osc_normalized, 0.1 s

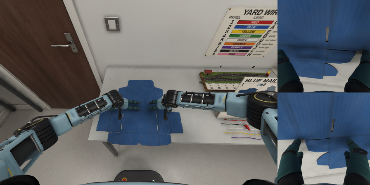R 519 -131 826, 34 9 -94, 1 99 10, 112, tips 19 -66 132, 19 66 131, -19 66 131, -19 -66 131. L 527 100 812, 35 -10 -93, 2 99 -10, 112, tips 18 93 114, 19 -95 113, -19 -95 113, -19 95 113. Base. Head 1 53. Camera 129 1 1503, 60 1 -80, 1 -100 0

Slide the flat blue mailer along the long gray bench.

[-0.075, 0.001, 0.002, 0.002, -0.005, 0.004, -1.00, 0.000, 0.000, 0.000, 0.000, 0.000, 0.000, 0.000, 0.000, 0.000, 0.000, 0.000, 0.000, -0.080, -0.005, 0.001, 0.000, 0.000, 0.000, -1.00, 0.000, 0.000, 0.000, 0.000, 0.000, 0.000, 0.000, 0.000, 0.000, 0.000, 0.000, 0.000, 0.000, 0.000, 0.000, 0.000, 0.000]
